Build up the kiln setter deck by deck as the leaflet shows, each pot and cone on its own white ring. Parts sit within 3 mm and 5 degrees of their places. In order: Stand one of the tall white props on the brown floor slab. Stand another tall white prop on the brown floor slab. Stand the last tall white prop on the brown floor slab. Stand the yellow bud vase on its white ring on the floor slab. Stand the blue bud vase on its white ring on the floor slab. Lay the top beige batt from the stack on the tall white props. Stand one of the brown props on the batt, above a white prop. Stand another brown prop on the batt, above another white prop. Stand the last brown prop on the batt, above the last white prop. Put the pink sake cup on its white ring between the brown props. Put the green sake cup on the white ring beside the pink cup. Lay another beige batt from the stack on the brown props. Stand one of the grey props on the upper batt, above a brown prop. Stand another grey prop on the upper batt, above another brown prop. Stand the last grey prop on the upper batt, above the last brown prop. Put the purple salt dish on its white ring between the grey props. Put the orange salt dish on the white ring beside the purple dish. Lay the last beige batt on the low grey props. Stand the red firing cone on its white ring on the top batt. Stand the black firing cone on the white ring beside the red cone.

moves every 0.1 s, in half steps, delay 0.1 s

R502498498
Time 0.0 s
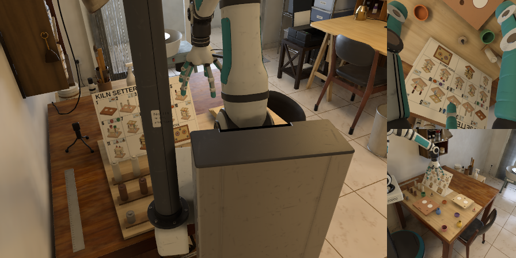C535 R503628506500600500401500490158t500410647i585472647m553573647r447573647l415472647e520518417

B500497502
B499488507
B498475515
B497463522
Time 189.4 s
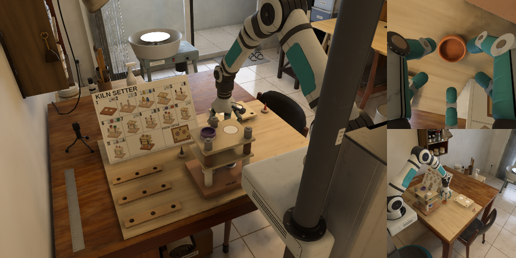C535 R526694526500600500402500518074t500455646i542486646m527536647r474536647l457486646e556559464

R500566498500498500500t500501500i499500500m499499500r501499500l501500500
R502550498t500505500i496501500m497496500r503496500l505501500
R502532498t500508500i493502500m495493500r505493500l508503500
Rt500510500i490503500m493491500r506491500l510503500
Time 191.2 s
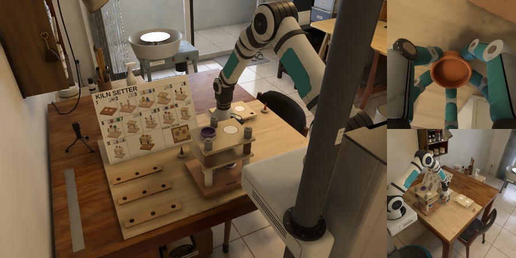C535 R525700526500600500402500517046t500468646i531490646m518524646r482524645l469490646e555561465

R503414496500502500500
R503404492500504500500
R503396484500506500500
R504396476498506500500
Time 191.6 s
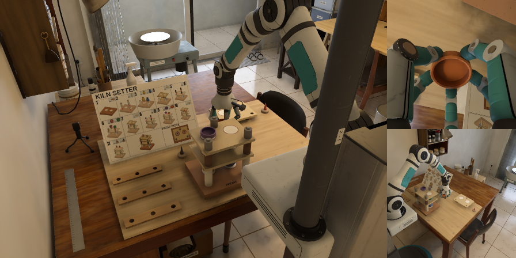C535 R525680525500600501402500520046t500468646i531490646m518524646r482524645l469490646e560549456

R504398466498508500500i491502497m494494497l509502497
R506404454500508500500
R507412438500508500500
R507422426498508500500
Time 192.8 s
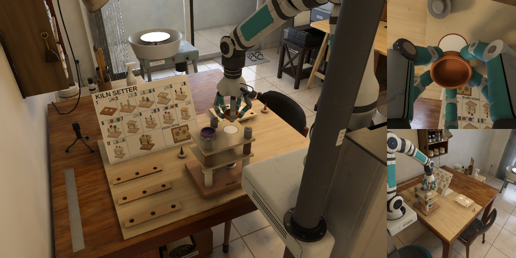C535 R528648482500600500406500533046t500468646i531490646m518524646r482524645l470490646e578527415

hold
R502498500
R502502500
R502522502
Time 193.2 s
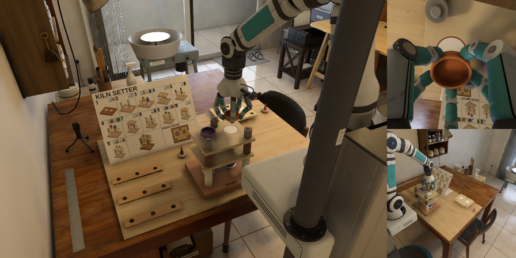C535 R528648482500600500406500533046t500468646i531490646m518524646r482524645l470490646e577527415

R502542502500500498500
R502548502
R502542500
R504528499
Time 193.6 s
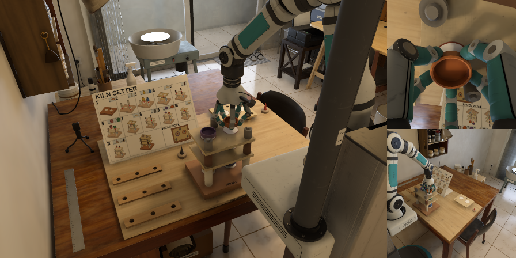C535 R528658483501600500406501533046t500468646i531490646m518524646r482524645l470490646e573528421

R504518499t500504498i493501497m495495497r504496498l507502497
Rt500501499i498500499m498498499r501499499l502501499
R502500498t500499500i501500500m500501500r500501500l499500500
hold
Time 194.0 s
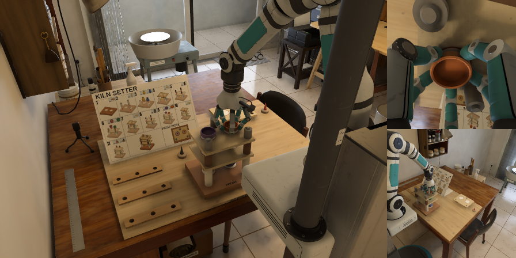C535 R528660483501600500406501533048t500467646i532490646m519525646r481525646l468490646e572529422

Rt500499500i501500500m501501500r500501500
Rt500499500r499501500l499499500
Rt500497500i503499500m502502500r498502500l497499500
Rt500493500i506498500m505507500r496506500l493497500
Rt500493501i506498501r496507501
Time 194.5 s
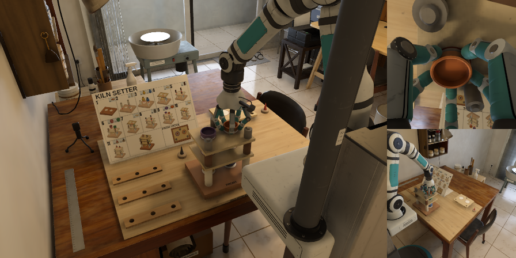C535 R528660483501600500406501533053t500465646i534489646m520527646r480527646l466489646e572529422

Rm503506501l495498501
Rr498503501
Rt500499500i501499500
Rr499501500
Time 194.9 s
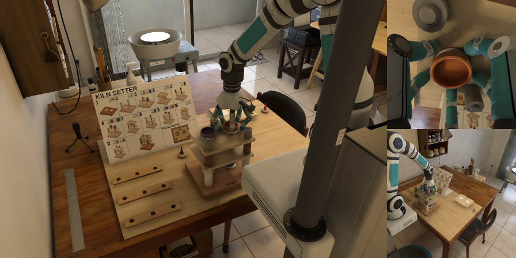C535 R528660483501600500406501533067t500458647i539487647m524534647r476533647l460487647e572529422

R504492501t500499500i502499500m501501500r499501500l499500500
R504468503t500495500i505499500m503504500r497504500l496499500
R505442509500502500500t500492500i508498500m505506500r495506500l493498500
R510432538t500490500i510497500m506508500r494508500l490497500
R514442571498504500500t500489500i510497500m507509500r493509500l489497500
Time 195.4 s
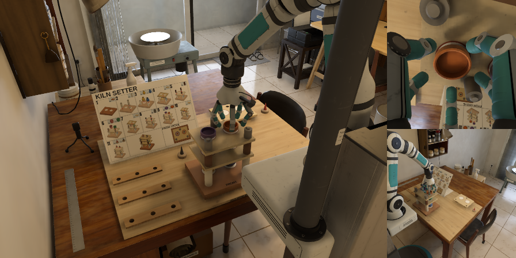C535 R528652485501600500406501534078t500452647i545486647m528538647r472538647l456485647e575528418

R518472594498506500500t500489500i511496500m507510500r493510500l489496500
R521500605500506500500t500489500i511496500m507510500r493510500l489496500
R521520605500506500500t500489500i511496500m507509500r493510500l489496500
R521528603500506500500t500489500i511496500m507509500r493509500l489497500
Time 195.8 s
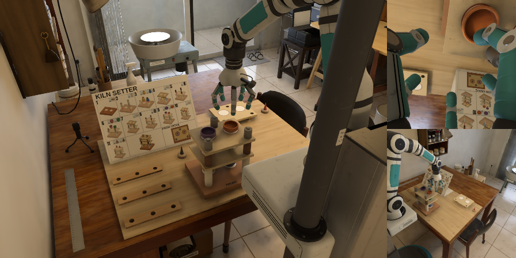C535 R532648505501600499407501537107t500438647i558481647m536549647r464549647l442481647e572532432

R522536599500506498500t500489500i511497500m507509500r493509500l489497500
R520540599500506498500t500489500i511497500m507509500r493509500l489497500
R520546597502506500500t500489499i511497499m507509499r493509499l489496499
R518548594502506500500t500490500i511496499m507509499r494509499l489496499
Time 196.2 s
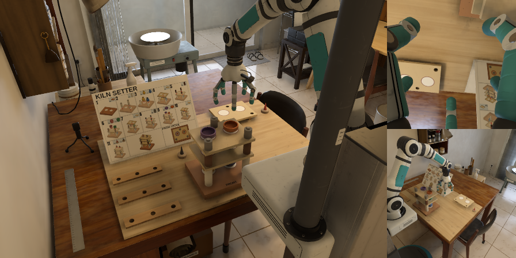C535 R536656527501600497409502541135t500424647i571477647m544561647r456561647l429477647e568542450

R519552592502508500500t500490500i511496499m506509499r494509499l489496499
R519554592502508500500t500492500i511496499m506509499r494510499l489497499
R519556591500506500500t500490497i510497497m506509497r493509497l490497497
R517558590500506500500t500489495i510497495m506509495r494509495l490497495
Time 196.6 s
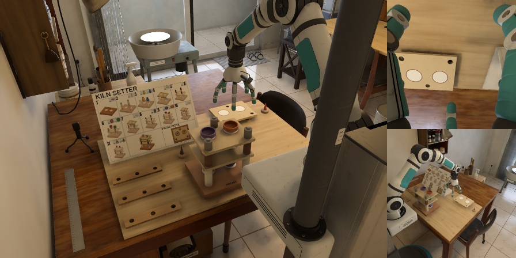C535 R539667547501600497411503546158t500411646i586472646m553572646r447573646l414472646e566556466

R515562588502506500500t500488494i510497494m507509494r494509494l490496494
R516564586502506500500t500487493i511496493m507510493r493509493l489496493
R515568580502506500500t500488491i511496492m507510492r493509492l489496492
R516570574t500489491i512496492m507510492r492510492l488496492
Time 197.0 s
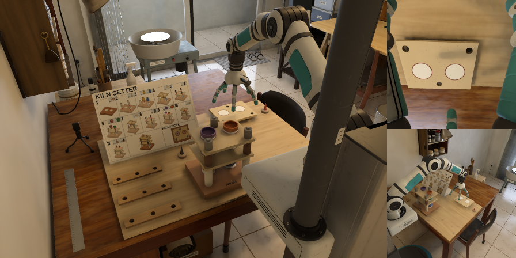C535 R543681566501600496413503550158t500396639i598468639m561583639r440583639l402468639e566578480

R511562555502504500500t500490490i512496491m508510491r492511491l488496491
R507548532t500492493i510497493m506508493l490497493
R502526513
hold
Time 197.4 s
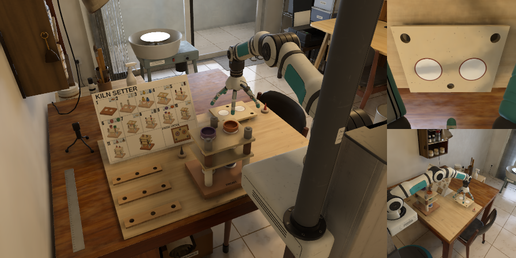C535 R545693576501600496415503552158t500384628i611464630m569594630r431594630l389464630e566593486

hold
hold
hold
hold
hold
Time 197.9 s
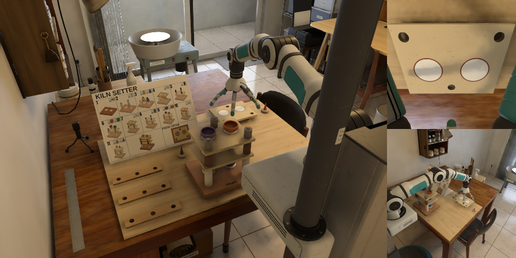C535 R544693576501600497415503552158t500383627i612463629m570595629r431595629l388463629e566593486

R500498498
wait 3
R502524498
R503548496
R503560496
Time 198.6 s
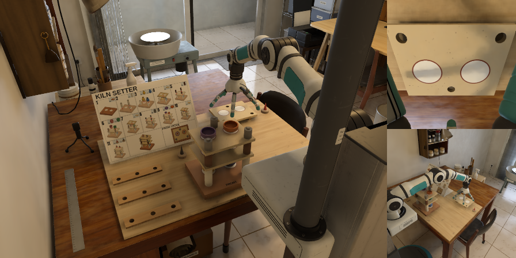C535 R544699576501600496414503552158t500383627i612463629m570595629r431595629l388463629e566597487

R502552498t500502501i498501501m499498501r501498501l502501501
R502542498t500506505i494502504m496495504r504495504l506502504
R502526498t500509507i491503505m494493505r506493505l509503505
R502510498t500510508i490503506m494492506r506492506l509503506
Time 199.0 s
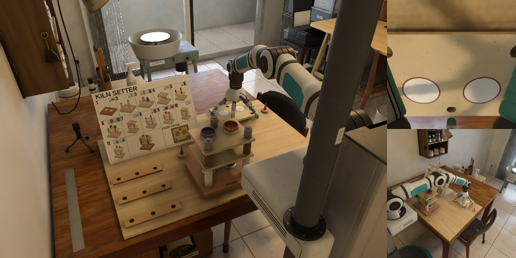C535 R544708576501600496414503552158t500388631i606466633m566590633r435590633l394466633e566603488

Rt500511508i490503507m496495504r506491507l510503507
Rt500511508i490503508m500501500r503496504l499500500
Rt500510507i490503508r499501499
Rt500509506i489504507l498500499
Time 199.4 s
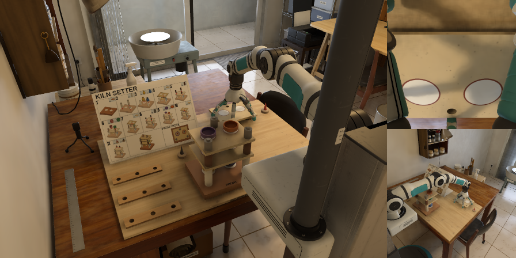C535 R544708576501600497414503552158t500402641i595469641m566590633r437587636l395465634e566603488

Rt500508505i489504505l499500499
Rt500508503i488504503m500500499r499501499l499500499
Rt500507502l499500499
hold
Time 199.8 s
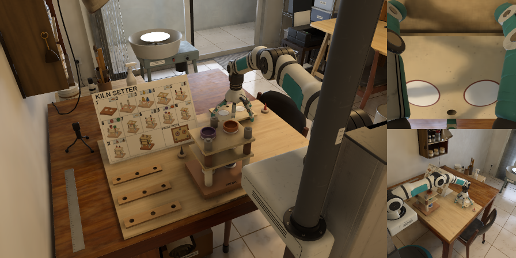C535 R544708576501600497414503552158t500412646i580474647m565590633r436589634l393465632e566603488

Rt500501500m501501499
R502498498500500498500
hold
hold
hold
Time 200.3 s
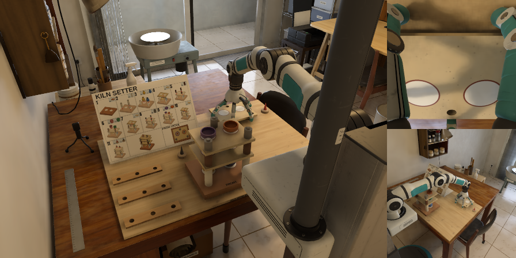C535 R544708576502600497414503552158t500413646i579474647m566590633r436589634l393465632e566603488

Rt500493497i493502501m497496503r503496503l505502503
Rt500504501i477507503m489485510r511485509l518506510
Rt500518504i460513501m479471515r521471514l533511515
R503500496t500529506i453515496m471462516r528462514l544515516
Rt500523503m471463515r527463512l544516515
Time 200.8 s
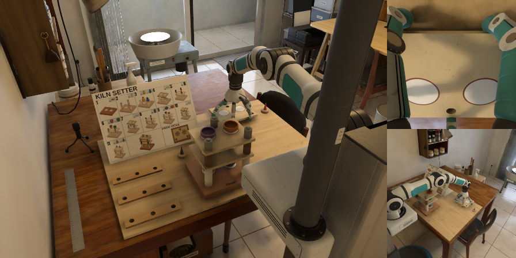C535 R544708576501600497414503552158t500425649i568475649m565585635r439583637l398464634e566603488

Ri456518495m471464514r528464512
Rl544517515
Ri457519495
hold
Rm470465514r528463512
Rl544518515
hold
Ri457520495
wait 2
R505478495
R503450494
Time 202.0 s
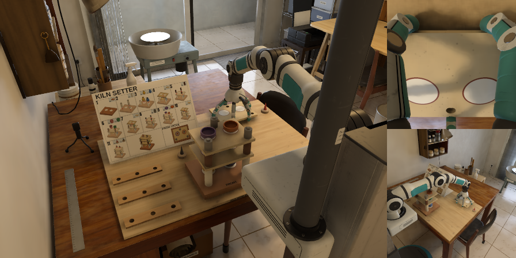C535 R544708576502600497415503552158t500425649i567474649m565585636r439583638l398464634e566602488

R499416492
R497392483i457521494r528464511
R493386468m470466513
R492392454l544519515
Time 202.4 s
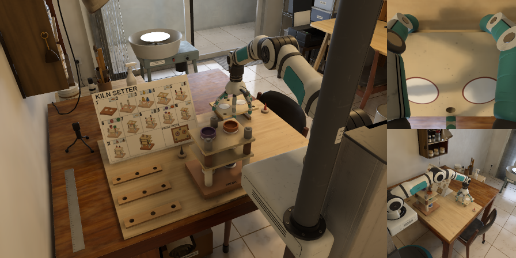C535 R544691574502600497415503552158t500425649i567474649m565584636r439582638l398464634e566585483

R488402439i458522494
R486410431
R481418422
R482426416m470467513
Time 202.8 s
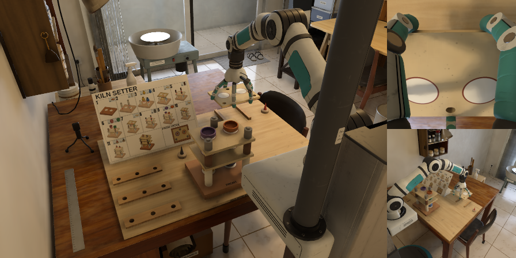C535 R541672561502600497415503552158t500425649i567474649m565584636r439582638l398464634e566563472

R481432409
R480438405
R478444403i458523494l545519515
R478450401
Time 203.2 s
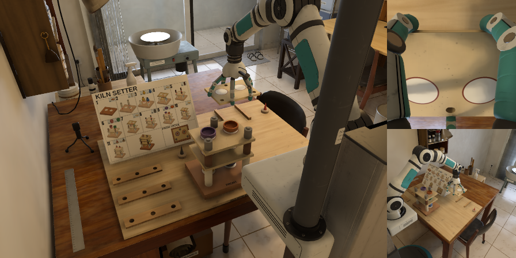C535 R537659541502600497415503552158t500425649i567474649m565584636r439582638l398464634e567547456

R479456399
R479460397
R478464395
R478466395
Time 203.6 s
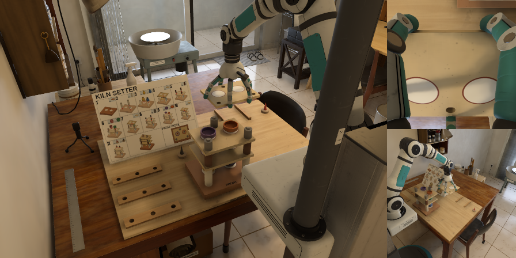C535 R532651520502600497415503552158t500425649i567474649m565584636r439582638l398464634e569536439

R478472395
R478476393l545520515
R476480392
R476484392
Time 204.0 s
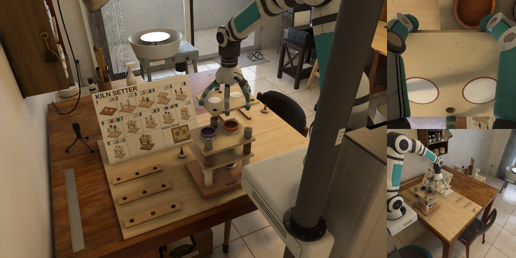C535 R527646497502600497415503552158t500425649i567474649m565584636r439582638l398464634e573529424

R478494393
R479502399t500515501
R483512420
R489520447i459524494
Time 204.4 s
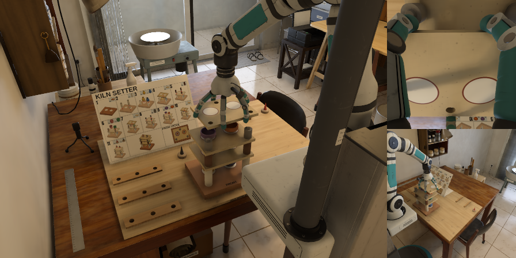C535 R522646476502600497414503552158t500425649i567474649m565584636r439582638l398464634e577527413

R496514475
Rr528463511
Ri459524495
hold
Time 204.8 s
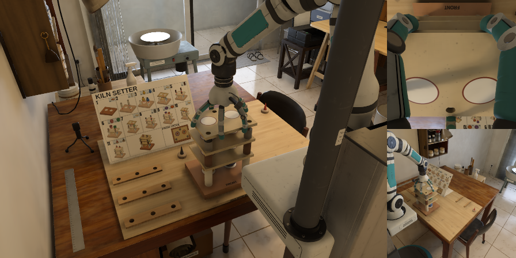C535 R521649471502600497415504552158t500425649i567474649m564585636r439582638l398464634e576527413

R502498498
R500508498502498502500l546520515
R501516496
R503518496502500502500
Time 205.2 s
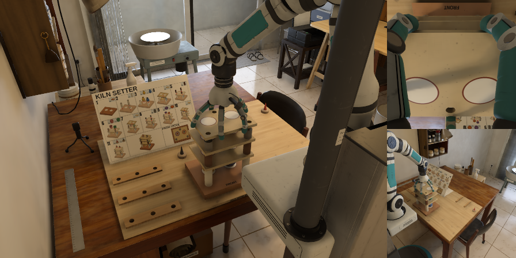C535 R520651471502600497414503551158t500425649i567474649m564585636r439582638l398464634e575527414

R502514498
R502506500r529463511
hold
hold
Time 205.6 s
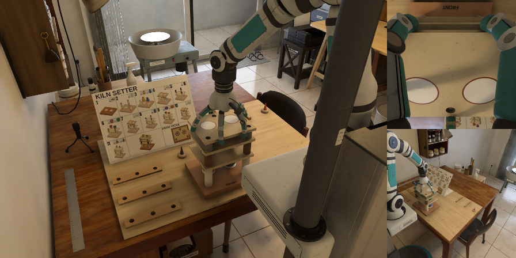C535 R520654471501600497414502551158t500424649i568474649m565585636r438583637l396463634e574527415

R502500498t500507501i478511501m485484510r514482509l522510512
Rt500501500i500500501m500500501r500500501l500500501
Rt500499500i501500500m500501500r500501500l499500500
Rm500500499r500500499
Rt500500501m500500499r501500500l500500499
Rt500499501i501500500m500501499r500500499
Rt500494499i505499501m503505497r497504498l495499497
Rt500482493i517497497m505510493r494510493l491499494
Rt500475488i523496492r494511493l491500495
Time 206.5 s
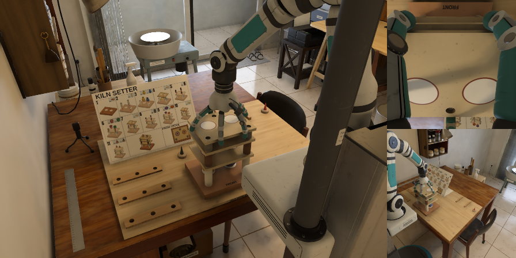C535 R520654470501600497414502551158t500415647i577472649m568591631r434589633l391462630e574527415

Rt500476486i525495487m502505497r496507495l496501498
Rt500482487i524494485m500502499r499502498l500501500
Rt500486489i520494486l502501501
Ri513496491
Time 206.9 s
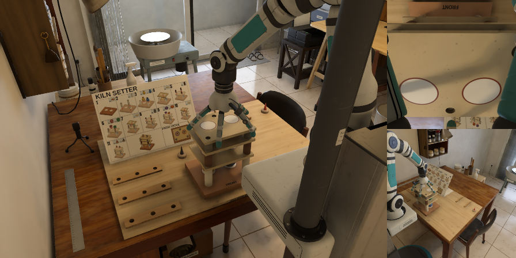C535 R520654470501600497414502551158t500388631i606465633m570596629r431595629l388463629e574527415

hold
hold
Rt500499499
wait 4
R504498501
hold
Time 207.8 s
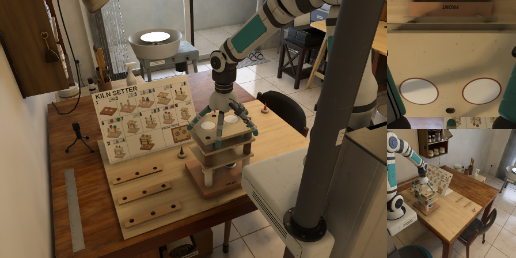C535 R520654471501600497414502551158t500383627i612463629m570596629r432594630l389463629e574527415

hold
hold
R504468499t500504503i496502503m498497503r503497503l504502503
R507438505t500507506i492503505m495493505r505493505l508503505
R521432532t500510509i490504507m493491507r506491507l510504507
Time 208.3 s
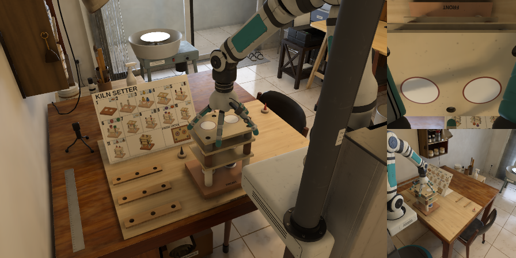C535 R521650471501600497414502551158t500385629i610464630m569594630r433593631l391464631e578526412

R538446563t500511509i490503507m493491507r507491508l511504508
R548470585t500511508i489503507m494491507r506491507l511504508
R553492594t500511507i491503506m494492507r506491507l510503506
R554506597t500511507i491503506m494491507r506491507l509503506
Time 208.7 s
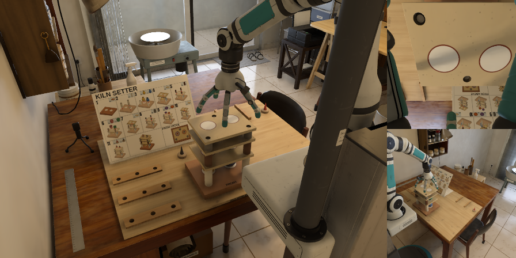C535 R528641485500600497414502551158t500399640i597468639m560583639r441582640l404469640e578527416

R556512597t500510506i491503506m494491507r507491506l510503506
R557516595t500508504i490503506m493491505r507491504l510503505
R555520595t500507502i489504504m493490503r507491502l511503503
R553522592t500506501i489504502m493490501r506491501l510503501
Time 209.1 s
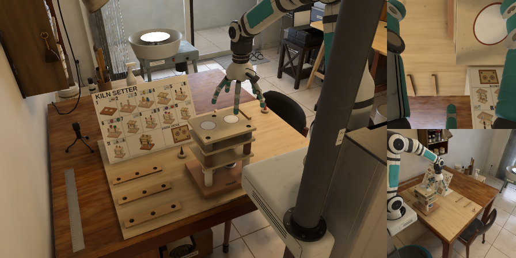C535 R540644505500600497414502551158t500411647i587472646m553572646r449570647l415472647e575530429

R553526592t500505500i490503500m494491500r506492500l510503500
R555528593t500504499i491503499m494492499r506492499l510503499
R555528593t500505499i491503499m494492499r506492499l510503499
R553530590t500507500i490503500m494492500r506492500l510503500
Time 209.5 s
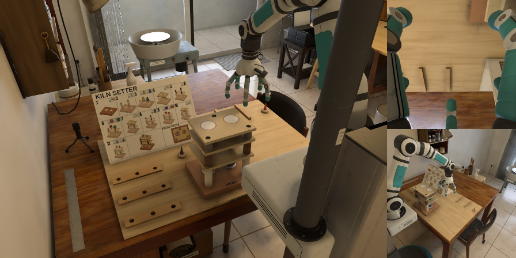C535 R551650526501600496414502551137t500418647i573476647m544560647r457559647l429477647e575537445

R551534590t500509500i490503500m494492500r506492500l510503500
R551536590502500500500t500510500i489503500m493491500r506491500l510504500
R551536590t500510500i489504500m493491500r507491500l511504500
R550538588t500510500i489504500m493491500r507491500l511504500
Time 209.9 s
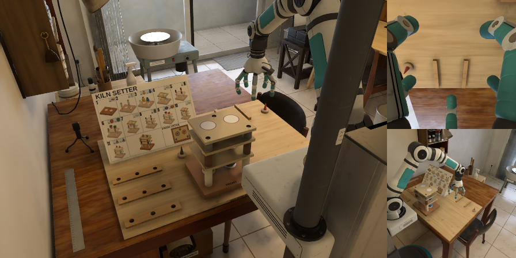C535 R562657545500600496414502551113t500429647i560480646m536550646r464549647l441481647e577548460

R548540585t500510500i489504500m493491500r507491500l511504500
R548544585t500509500i489503500m493490500r507491500l511504500
R548546585t500509500i489503500m493490500r507491500l511503500
R548550585t500509500i489504500m493490500r507490500l511503500
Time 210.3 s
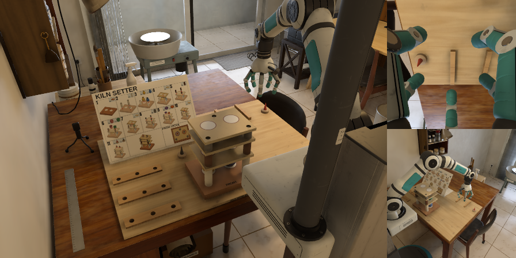C535 R572666564500600496414502551087t500441647i547485647m528539647r472539647l454485647e581564475

R545554581t500510500i489504500m493490500r507490500l511503500
R540558572t500511500i489504500m493491500r507490500l511504500
R536560563t500511500i489503500m493491500r507490500l511504500
R526558547t500511500i489504500m494491500r503495500l511504500
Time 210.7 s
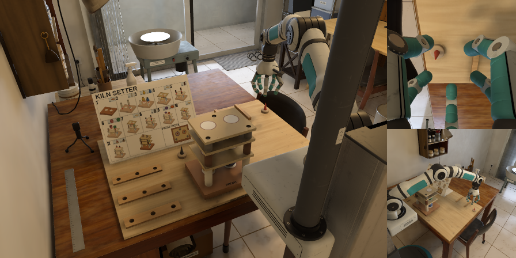C535 R582678581500600496414502551059t500454647i534489647m520528647r481527647l467489647e585588487

R516552527t500511500i495501500m497495500r503495500l505502500
R508534512t500511500i495502500m498496500r502497500l504501500
R502512502t500511500i496501500
Rt500504498i493502497m495494497r505494497l508502497
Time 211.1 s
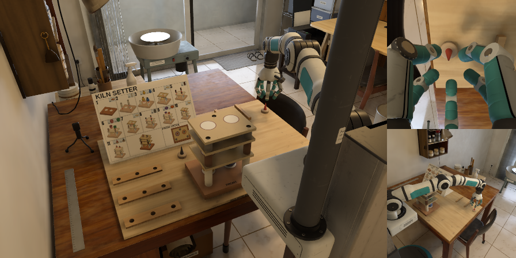C535 R585688587500600497414502551040t500468647i526491647m515521647r484521647l475492647e586600490

Rt500501500i499500500m499500500r501499500l501500500
Rt500502500i500500501
Rt500506498i493502497m496494497r504494497l507503497
Rt500500501i500500501m501501500r499501500l499500500
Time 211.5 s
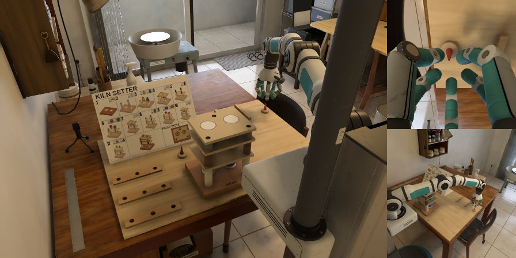C535 R585688587500600497414502551034t500473646i524492647m514519646r486519647l477492646e586599490

R498498498t500501501i502500501
Rm503504502
R499498496
hold
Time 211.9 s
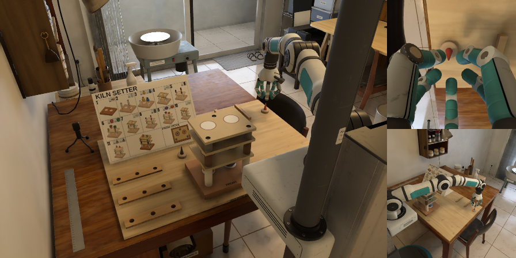C535 R584688587500600497414502551033t500475647i523493647m514520646r486520646l477493646e586599490

hold
B501499500
B504497500
R500498498 B508495500
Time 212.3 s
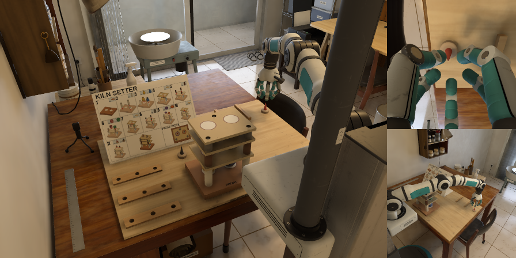C535 R584687587500600497414502551034t500475647i524493647m514520647r485520646l477493646e586599490

B507496500
hold
hold
hold
